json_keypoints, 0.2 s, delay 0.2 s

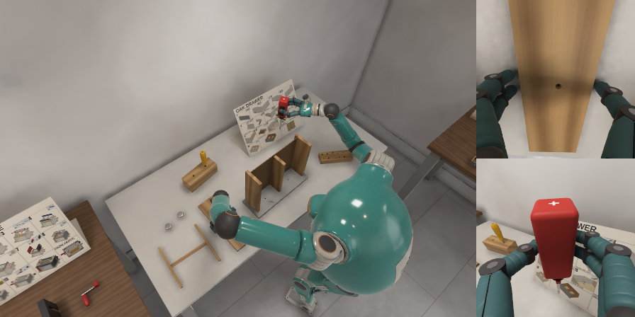R 551 -328 336, 94 25 -25, 26 -97 1, 35, tips 0 -26 144, 12 26 147, -12 26 146. L 507 224 17, -1 0 -100, -21 -98 1, 108, tips 0 63 145, 12 -62 147, -12 -62 147. Base. Camera 42 684 1403, 37 -47 -80, -79 -61 -2
{"right": {"points": [438.5, -358.3, 365.3, 543.7, -301.7, 335.7, 557.9, -354.5, 336.0], "thumb": [0.0, -25.5, 144.2], "index": [11.5, 26.2, 146.5], "middle": [-11.5, 26.3, 146.2]}, "left": {"points": [507.9, 224.7, 136.9, 493.7, 161.5, 17.3, 520.5, 287.0, 16.6], "thumb": [0.0, 63.5, 145.5], "index": [11.5, -61.9, 146.5], "middle": [-11.5, -61.8, 147.1]}, "base": [0.0, 0.0, 0.000]}

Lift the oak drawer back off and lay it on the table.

{"right": {"points": [438.1, -358.2, 366.1, 545.3, -308.8, 336.6, 555.6, -347.2, 336.8], "thumb": [0.0, 16.1, 120.5], "index": [11.5, -9.9, 131.2], "middle": [-11.5, -10.7, 129.2]}, "left": {"points": [507.9, 224.9, 153.5, 493.7, 161.7, 33.9, 520.5, 287.0, 33.2], "thumb": [0.0, 64.1, 145.5], "index": [11.5, -62.3, 146.2], "middle": [-11.5, -61.7, 147.1]}}
